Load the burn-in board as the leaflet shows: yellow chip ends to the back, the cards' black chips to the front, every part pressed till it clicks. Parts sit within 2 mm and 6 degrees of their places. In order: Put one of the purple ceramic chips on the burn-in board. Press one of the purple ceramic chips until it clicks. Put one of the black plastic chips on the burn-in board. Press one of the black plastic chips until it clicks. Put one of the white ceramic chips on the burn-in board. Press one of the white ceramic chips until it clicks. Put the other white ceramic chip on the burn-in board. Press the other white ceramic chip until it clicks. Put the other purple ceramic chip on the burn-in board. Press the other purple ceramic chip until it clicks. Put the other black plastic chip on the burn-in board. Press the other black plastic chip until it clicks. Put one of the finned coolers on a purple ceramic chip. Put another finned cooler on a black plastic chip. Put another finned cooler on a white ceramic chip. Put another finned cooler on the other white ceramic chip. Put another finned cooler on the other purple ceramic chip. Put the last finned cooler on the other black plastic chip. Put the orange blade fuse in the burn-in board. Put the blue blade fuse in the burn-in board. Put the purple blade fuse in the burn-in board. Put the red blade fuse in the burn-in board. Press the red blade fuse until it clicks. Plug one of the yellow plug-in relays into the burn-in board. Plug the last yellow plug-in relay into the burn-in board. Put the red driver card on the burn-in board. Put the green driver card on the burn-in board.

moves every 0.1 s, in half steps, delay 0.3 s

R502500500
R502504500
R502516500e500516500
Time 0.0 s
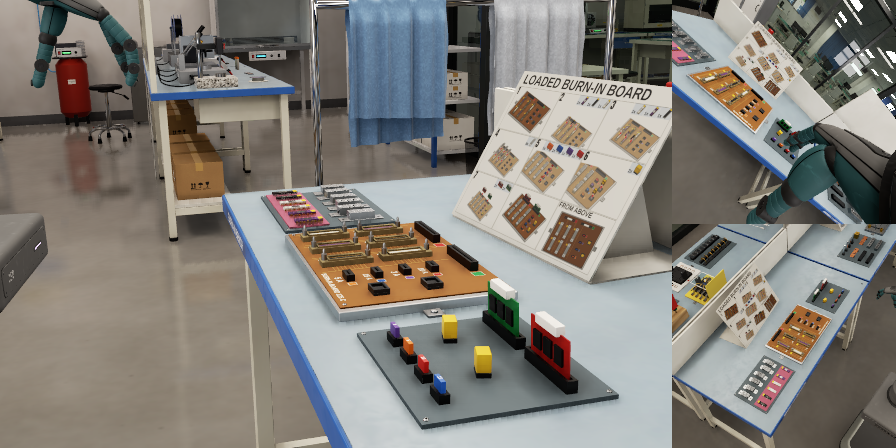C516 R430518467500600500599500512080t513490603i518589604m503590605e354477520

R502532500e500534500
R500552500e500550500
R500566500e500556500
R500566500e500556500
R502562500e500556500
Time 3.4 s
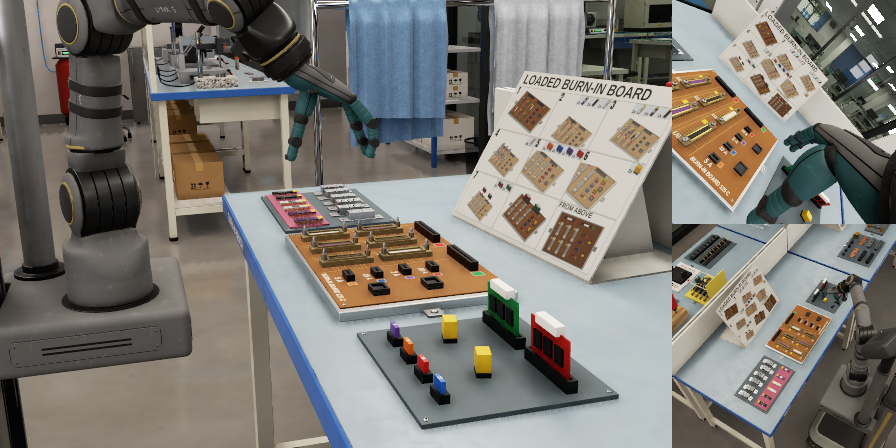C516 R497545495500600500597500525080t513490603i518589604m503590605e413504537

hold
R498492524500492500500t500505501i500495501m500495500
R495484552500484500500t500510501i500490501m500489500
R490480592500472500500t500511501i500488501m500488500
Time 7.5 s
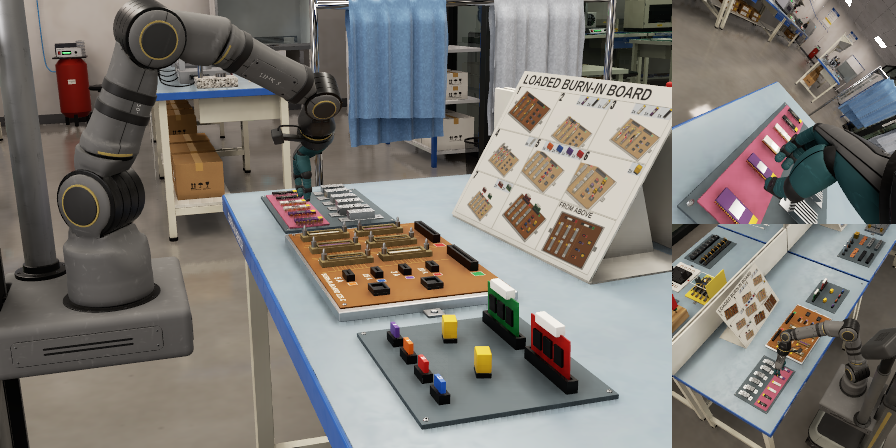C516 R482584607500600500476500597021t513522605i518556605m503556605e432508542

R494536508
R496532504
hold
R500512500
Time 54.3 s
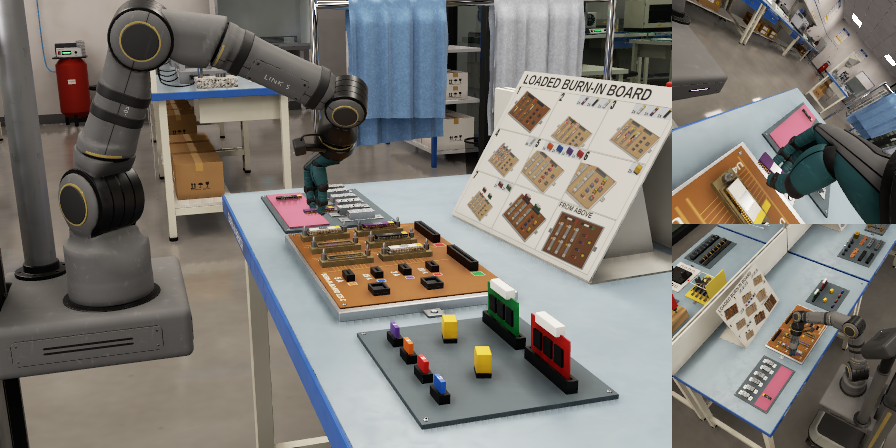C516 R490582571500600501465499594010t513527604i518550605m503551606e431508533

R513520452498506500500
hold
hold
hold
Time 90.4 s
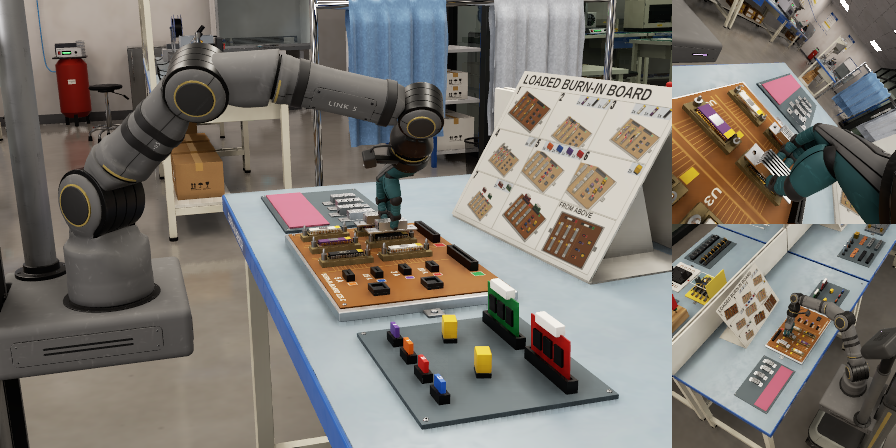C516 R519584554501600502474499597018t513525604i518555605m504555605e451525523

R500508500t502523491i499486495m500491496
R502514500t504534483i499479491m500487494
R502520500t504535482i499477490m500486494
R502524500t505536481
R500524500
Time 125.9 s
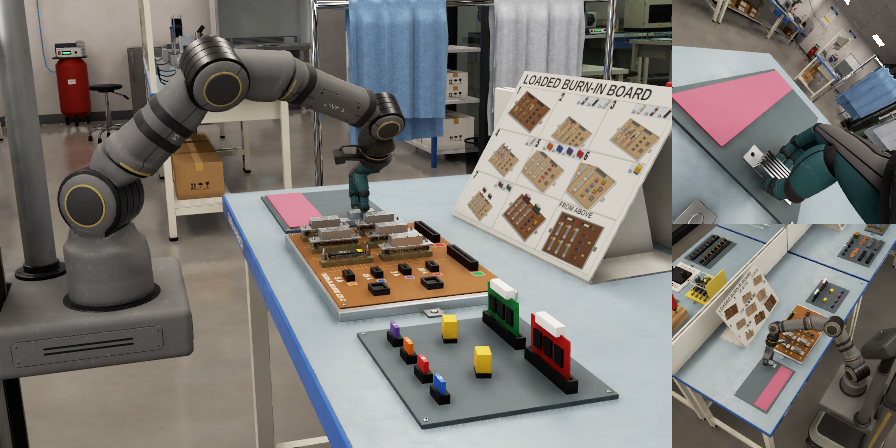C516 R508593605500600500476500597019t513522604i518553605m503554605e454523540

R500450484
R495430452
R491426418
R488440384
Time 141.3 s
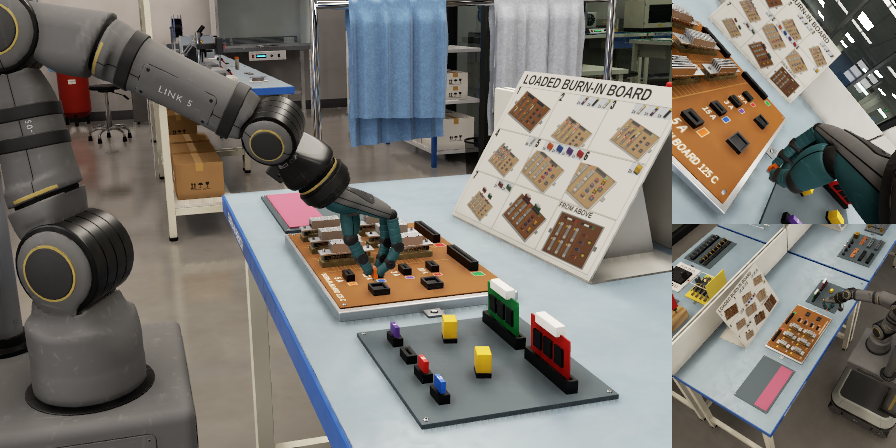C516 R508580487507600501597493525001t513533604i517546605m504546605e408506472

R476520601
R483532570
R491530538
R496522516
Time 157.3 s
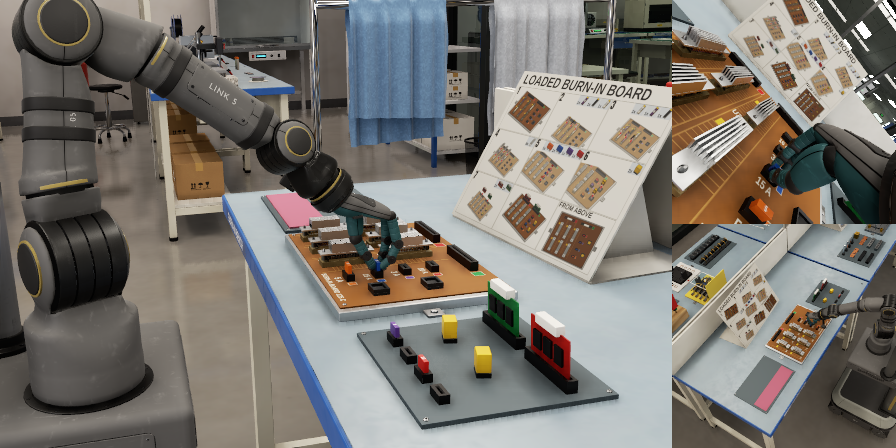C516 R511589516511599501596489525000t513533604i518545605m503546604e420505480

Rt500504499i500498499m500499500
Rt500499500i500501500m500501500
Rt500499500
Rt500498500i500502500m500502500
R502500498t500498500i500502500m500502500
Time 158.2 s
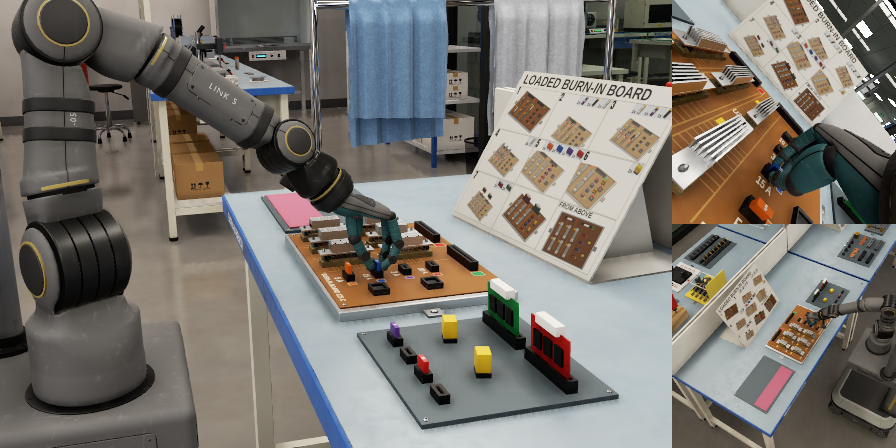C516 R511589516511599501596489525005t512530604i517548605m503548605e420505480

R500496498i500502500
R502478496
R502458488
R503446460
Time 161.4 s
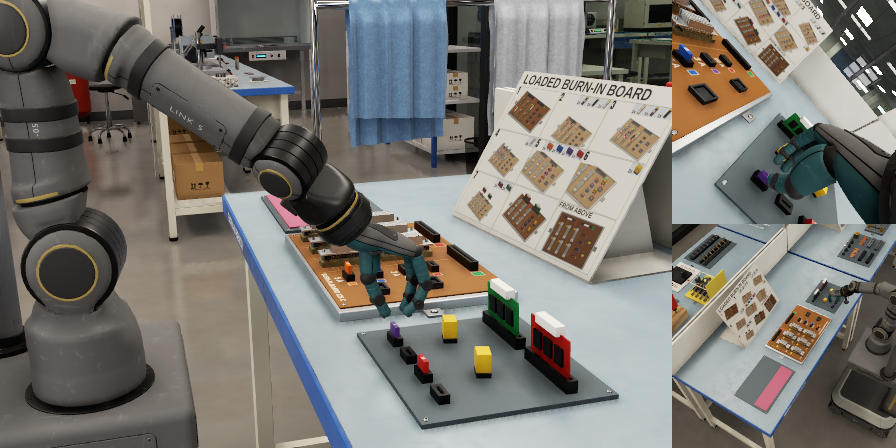C516 R514586464507600502597493524012t512527604i518552605m503552605e418504462

hold
hold
Rt500502500i500497500m500498500
Rt500504500i500495500m500496500
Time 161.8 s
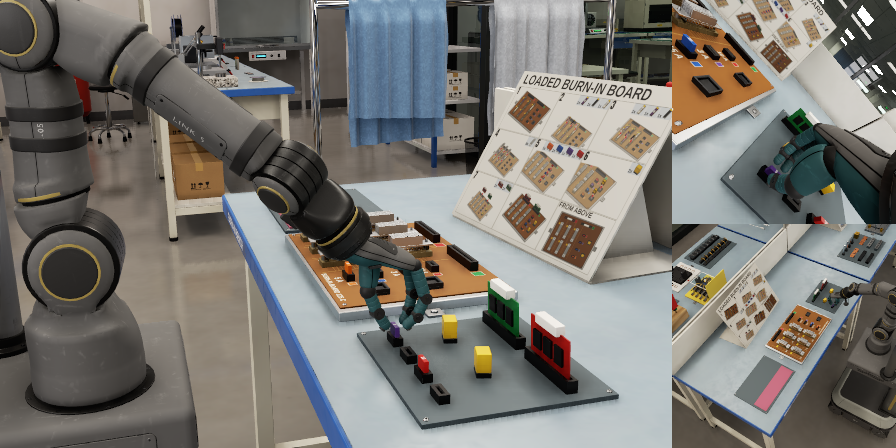C516 R514590463507600502597493524012t512527604i518552605m503552605e420504462

R502500500i500495500m500496500
Rt500504500i500495500m500496500
Rt500504500i500495500m500496500
Rt500499500m500495500
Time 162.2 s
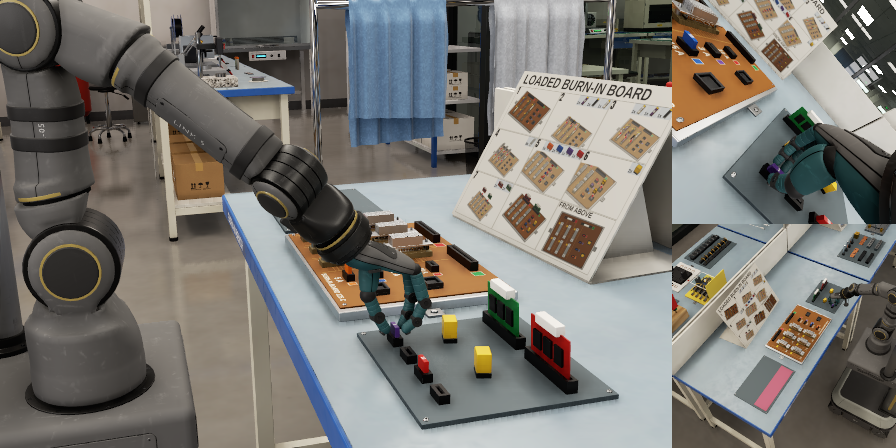C516 R514591463507600502597493524009t512529604i518550605m503550605e421504462

Rt501503499i500497499m500499500
Rt501510497i500494497m500499499
Rt502517494i499491496m501498498
Rt502517493i499490495m501496497
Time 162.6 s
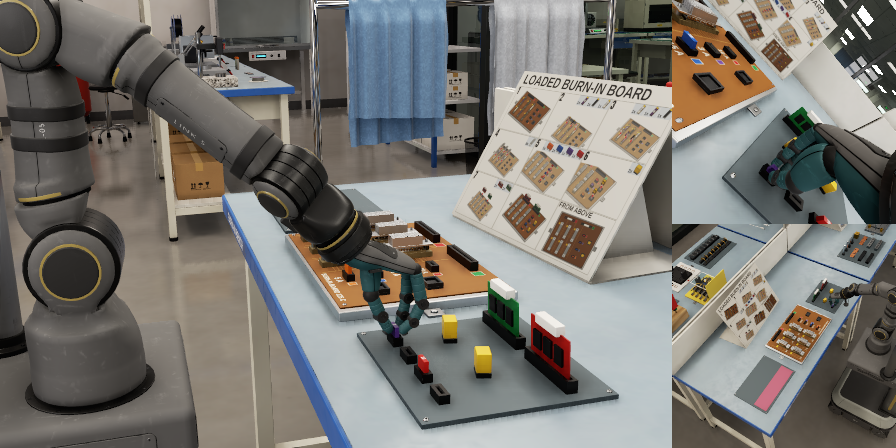C516 R514591463507600502597493524003t512530605i518546606m503546606e421504462

R500496500i499489495m500494497
R502476504t502515494
R502456512
R507446540
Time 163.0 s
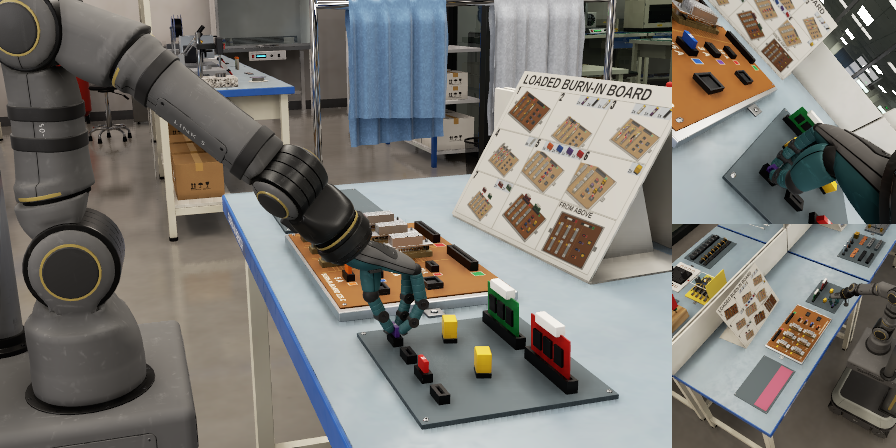C516 R514591463507600502597493524001t513533604i518545605m504547605e421504462

R512450574
R518466608
R519482628
R521494636
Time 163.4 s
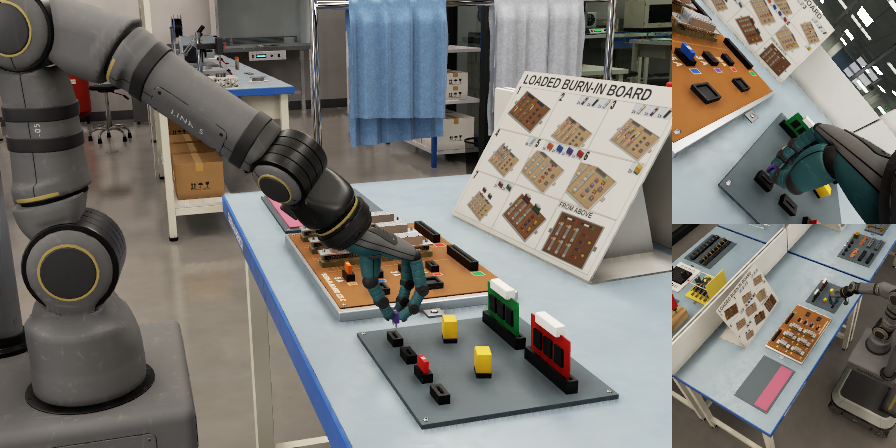C516 R514586465507600502597493524001t513532604i518545605m503546605e418504462

R519500638
R521500640
R521500640
R519500636
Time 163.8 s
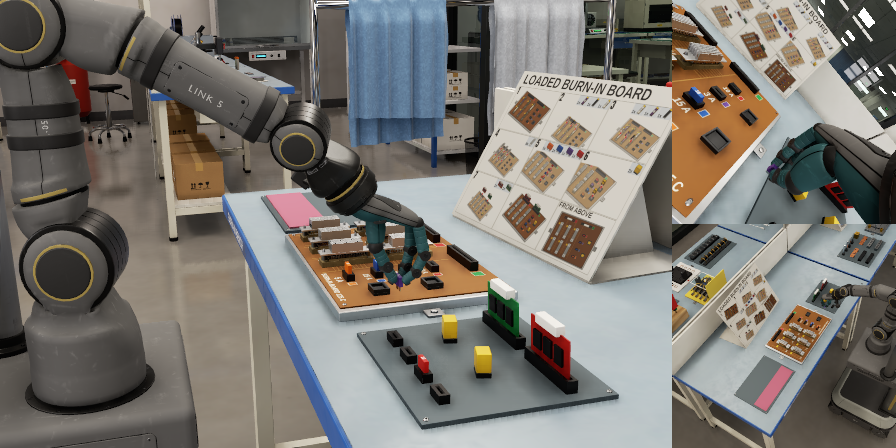C516 R517582483506600501597494524001t513532604i518545605m503546605e418504466

R519504628
R514514600
R512522572
R507522538
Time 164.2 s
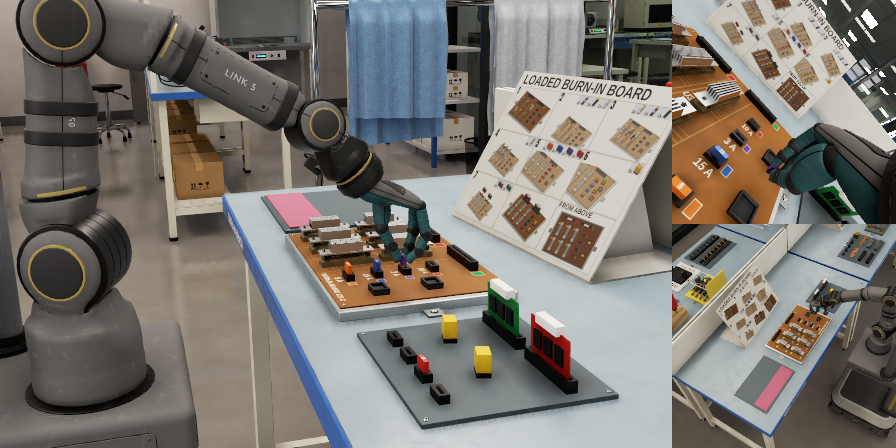C516 R520582505506600501597494524001t513532604i518545605m503546605e426504469

hold
hold
hold
hold
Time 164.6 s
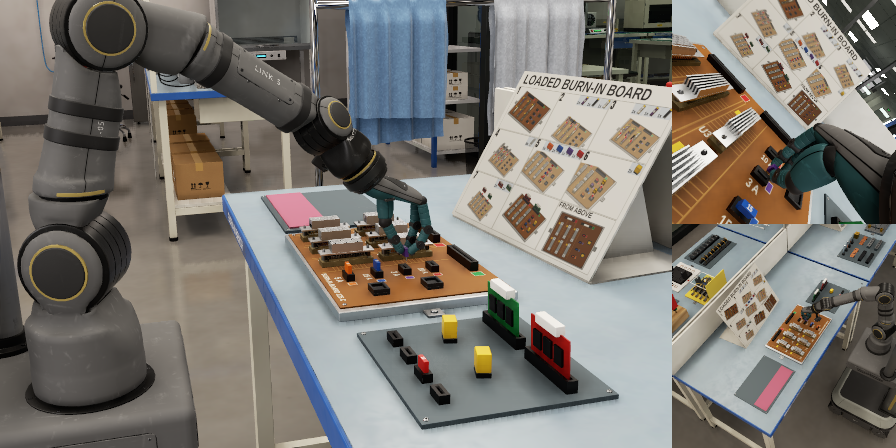C516 R521584519506600501597494524001t513532604i518545605m503546605e435505469

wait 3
R500498498
hold
hold
R502500498
hold
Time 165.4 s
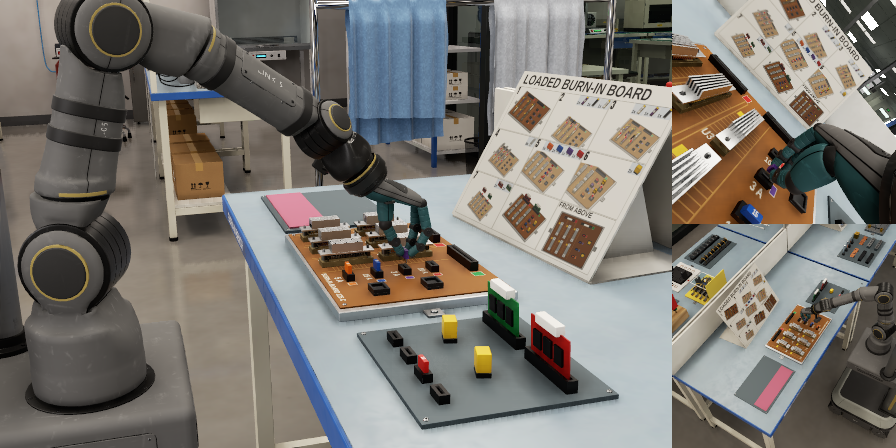C516 R521585519507600502597493524001t513532604i518545605m503546605e436505470

hold
R500504498500504502500
R500508498500510502500
R500514498
R502514498
R502512498
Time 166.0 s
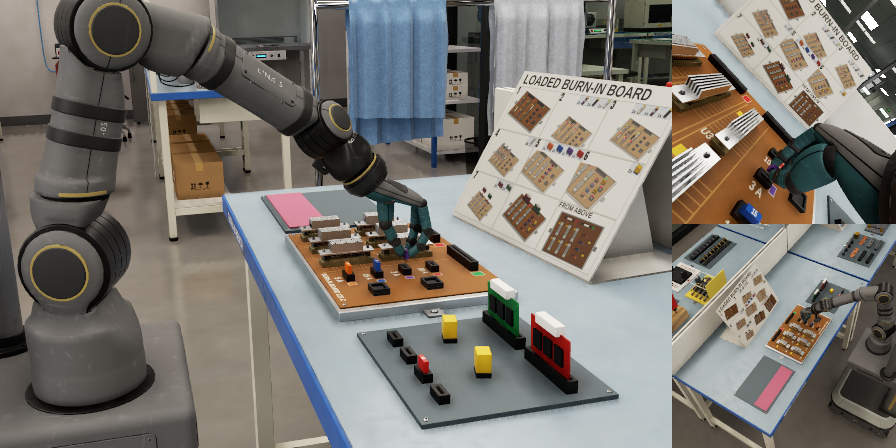C516 R521585519506600501597493524001t513532604i518545605m503546605e436505469

hold
hold
hold
R500508498
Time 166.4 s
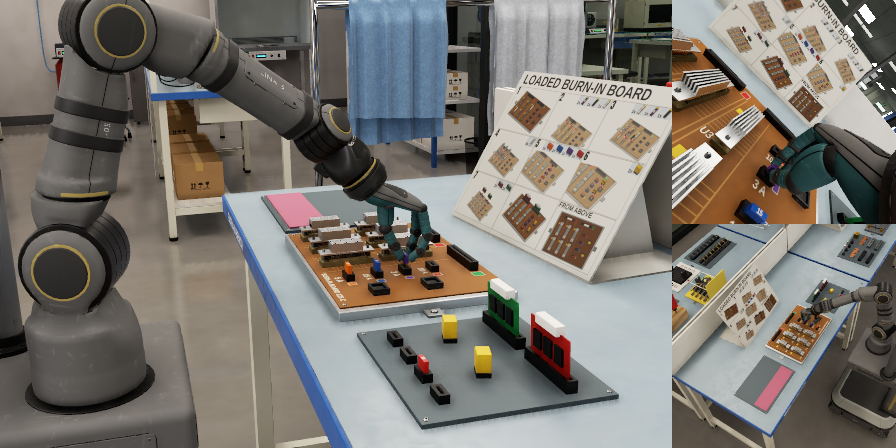C516 R521587519506600501598494520001t513532604i518545605m503546605e437505470

R500512498
R500516498
R502518498
R502522498
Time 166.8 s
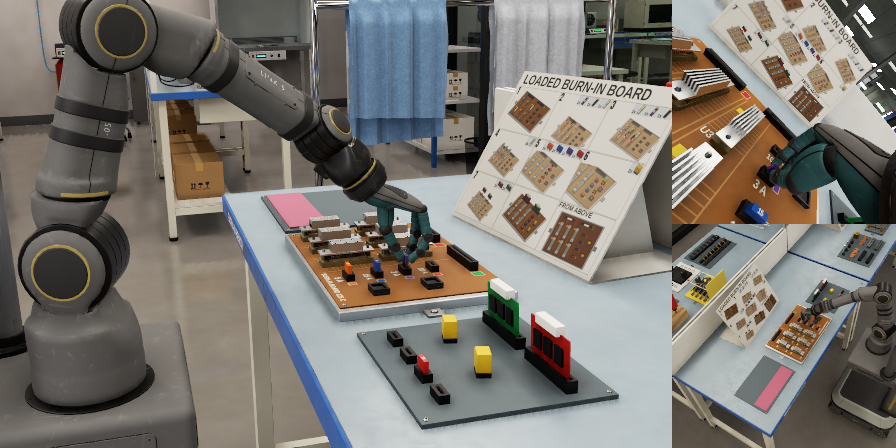C516 R521587519506600501598494520000t513532604i518545605m503546605e437505470

R500524498
R500522498
hold
hold
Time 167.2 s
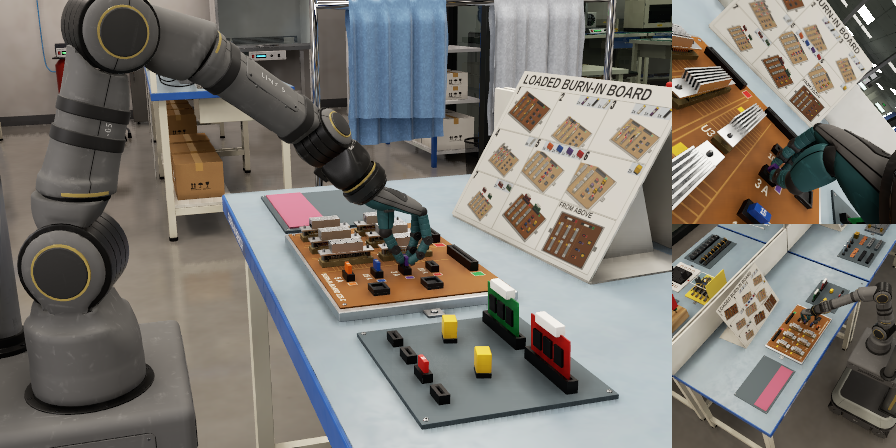C516 R521588519506600501598494520000t512533604i518545605m503546605e438505470

hold
R502508498
R500500498t501511496i499492497m501495498
Rt500504499i499497499m500498499
Rt500499500i500501500m500501500
Rt500499500i500501500
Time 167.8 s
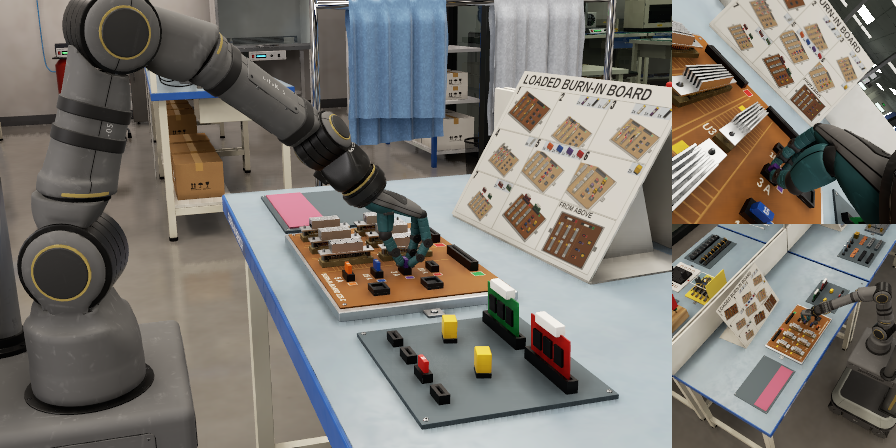C516 R521589519507600502598493520000t512532604i518545605m503546604e438506470

Rt500498500i500502500m500502500
Rt500498500i500502500m500502500
Rt500497500i500503500m500504500
Rt500498500m500503500
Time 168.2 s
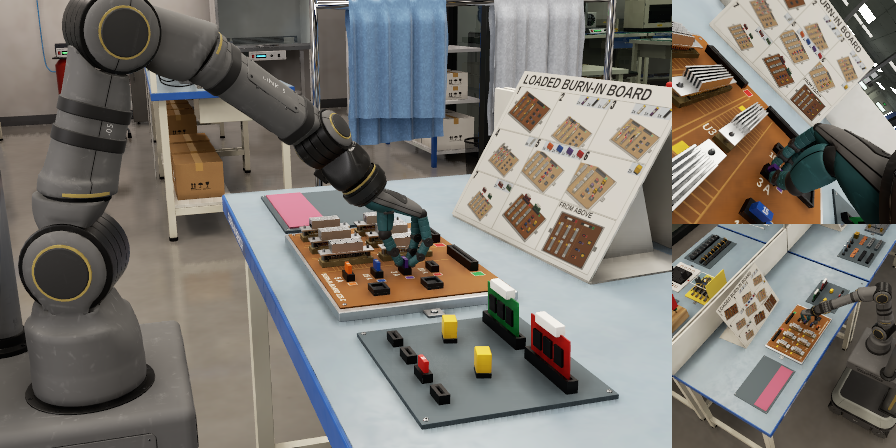C516 R521589519506600501598494520003t512531604i518546605m503547605e438506470

Ri500503500
Rt501499500i500503500
R502494498m501501500
R502474496
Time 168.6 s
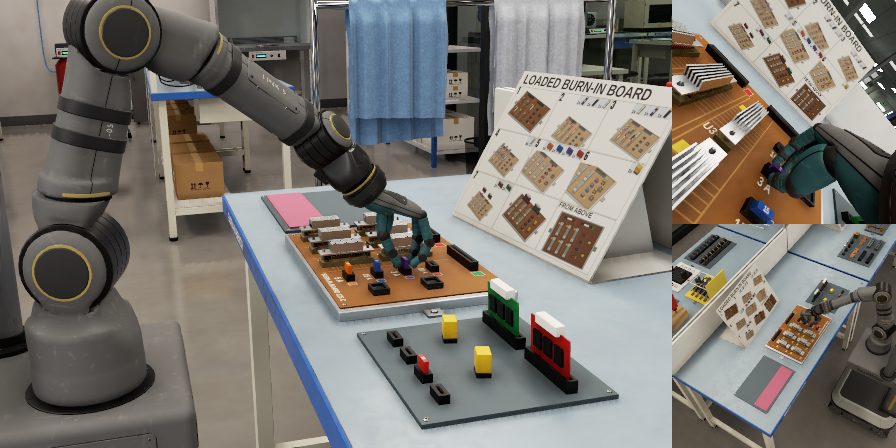C516 R521589519506600501598494520009t512528604i518549605m503551605e438505470

R502454488t500499500
R501444458
R498450422
R498466388500498500500
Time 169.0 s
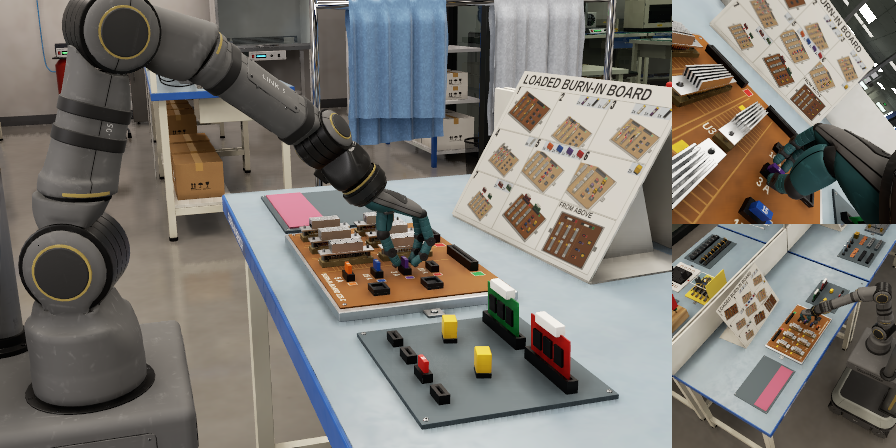C516 R521588519506600501598494520012t513527604i518552605m503552605e438505470

R497482368
R497492360500496500500
R497498356
R497498356
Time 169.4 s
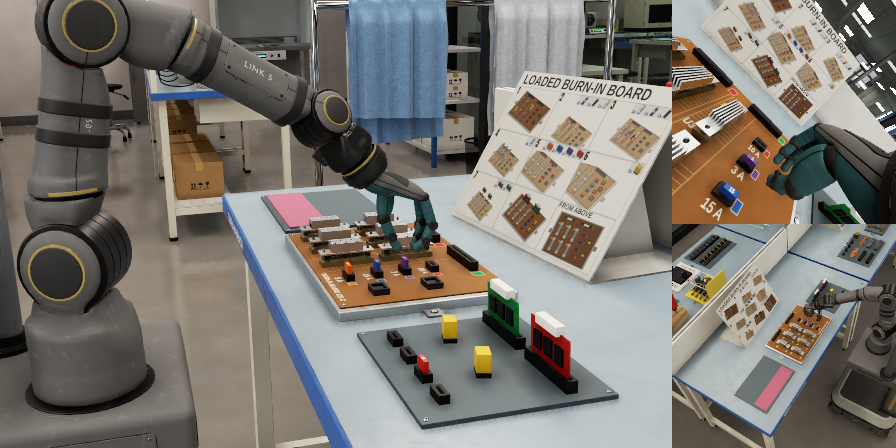C516 R521580509506600501598494520013t513527604i518552605m504552605e429504469

R497500356500498500500
R497500356
R497500356500496500500
R497500356
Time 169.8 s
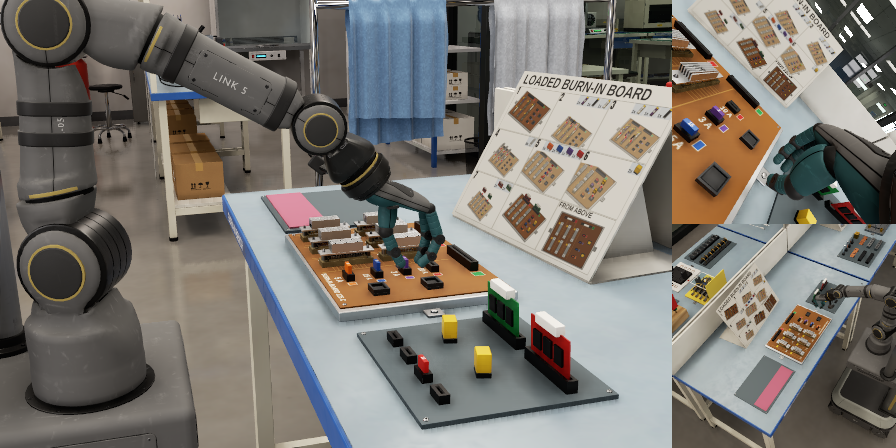C516 R521580487506600502598494521013t513527604i518552605m504552605e422503467

R497502358498496498500
R497508362
R499516372498498498500
R498530402
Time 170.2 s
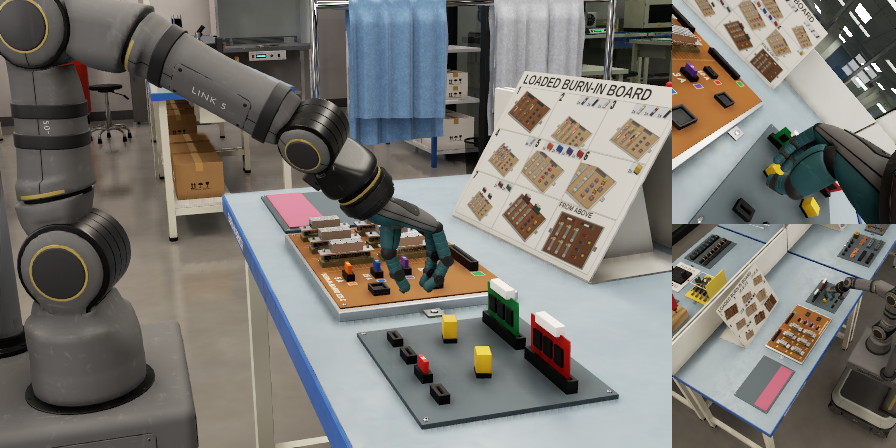C516 R520579464506600502597494523013t513527604i518552605m504552605e421503464

R501538436
R499534470
R500520488
R500508496
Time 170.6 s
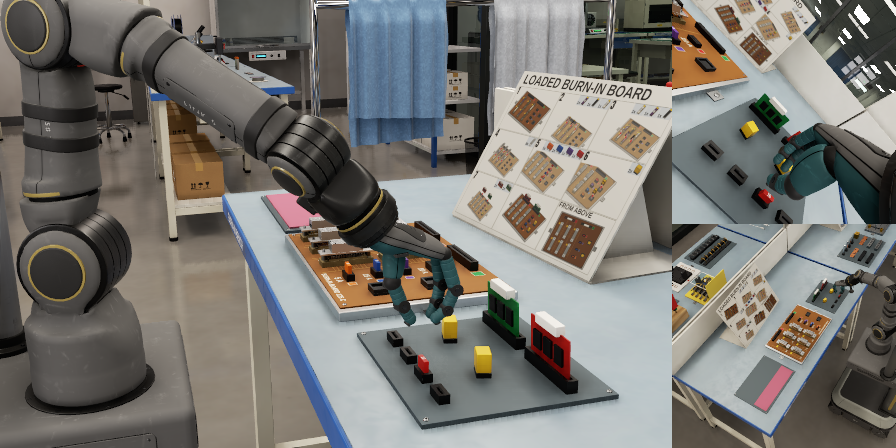C516 R520581444507600502597493524013t513527604i518552605m504552605e427504462

hold
hold
hold
hold
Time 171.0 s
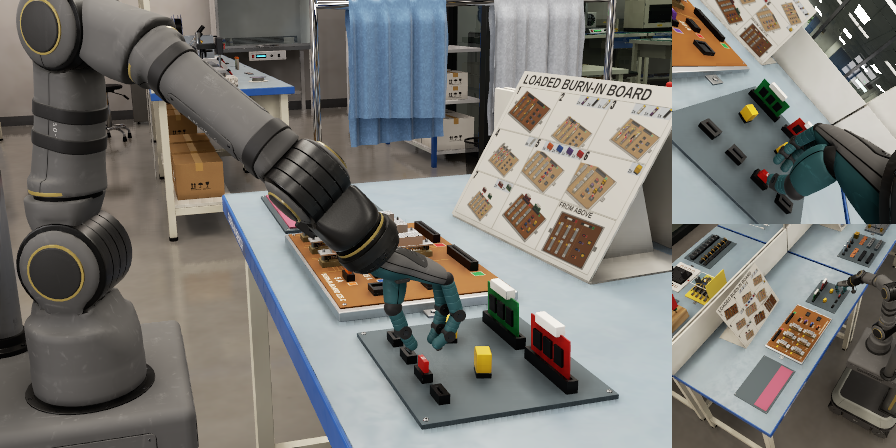C516 R520586440507600502597493524013t513527604i518552605m504552605e430504461

R502500502
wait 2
R502508502500498500500
R500516500
R500528500
R500532498
R500526500
hold
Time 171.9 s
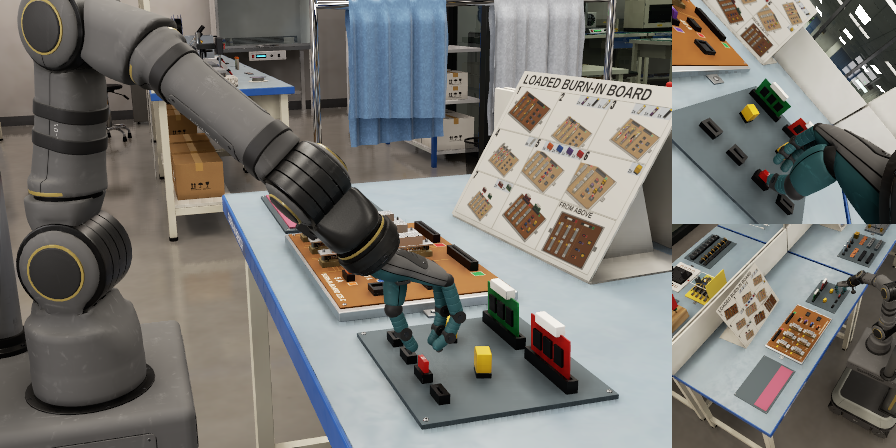C516 R520587440507600502597493525013t513527604i518552605m504552605e431504461

hold
Rt500502500i499497500m500498500
Rt500504500i499495500m500496500
Ri500495500
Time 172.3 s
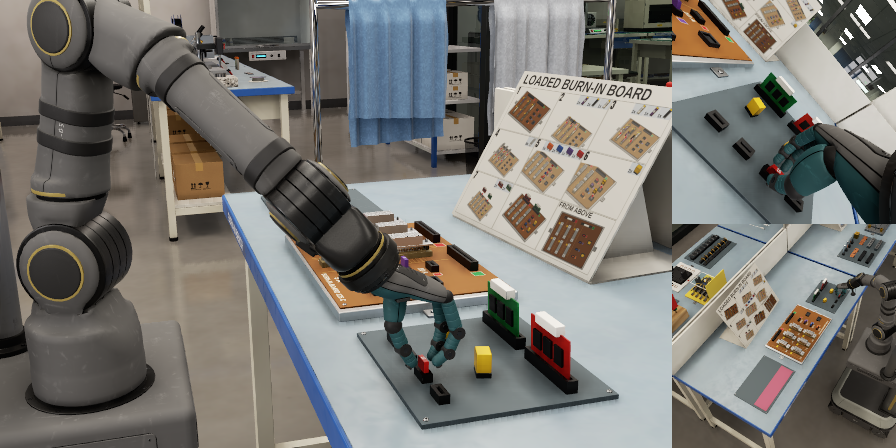C516 R520591440507600502597493525013t513527604i518552605m504552605e433504461

Rt500504500i500494500m500496500
Rt500504500i500494500m500496500
Rm500496500
Rt500501500i500497499m500501500
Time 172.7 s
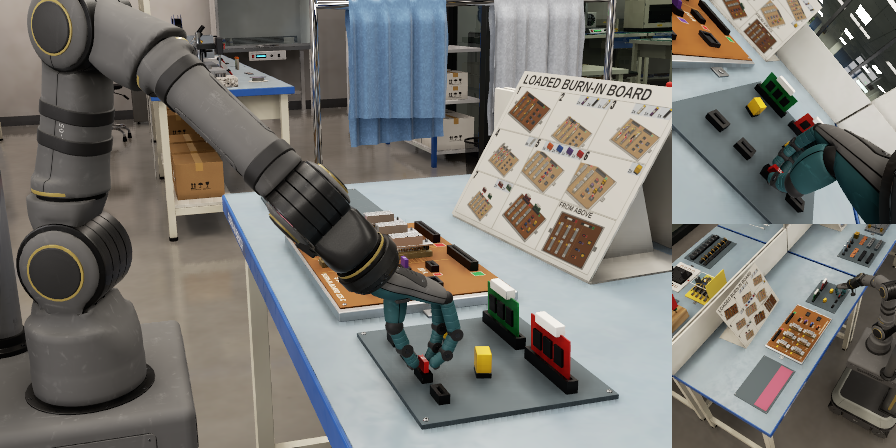C516 R520591440507600502597493525006t513529604i518548605m504549605e433504461

Rt501507498i500494497m500499499
Rt501513495i499491496m500497498
Rt502517493i499488495m500495498
R502496500t502515494
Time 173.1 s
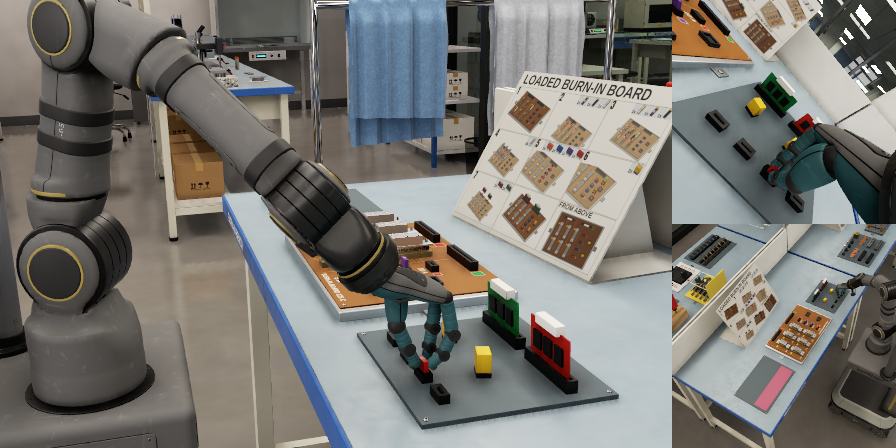C516 R520591440507600502597493525003t513530605i518545606m504547605e433504461

R502476502t502515494i499487495m500495498
R504454512
R509444546i497488495
R514450582
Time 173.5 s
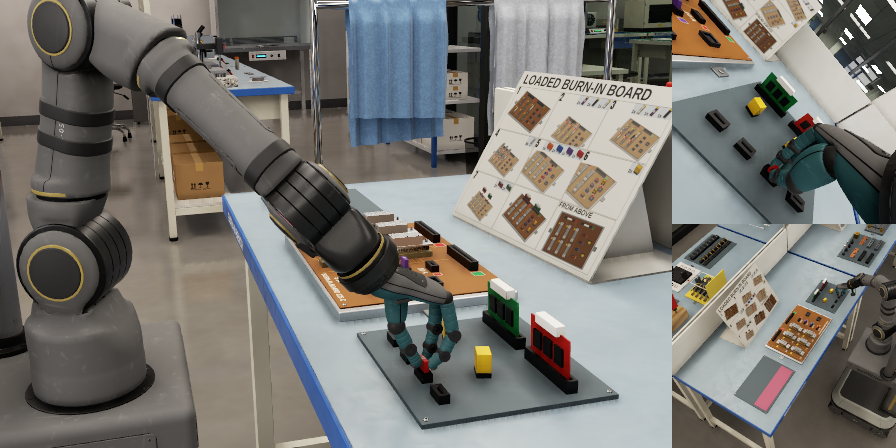C516 R520591440507600502597493525001t513532604i519545606m503547605e433504461

R518468616
R521484634
R523492642
R523498644
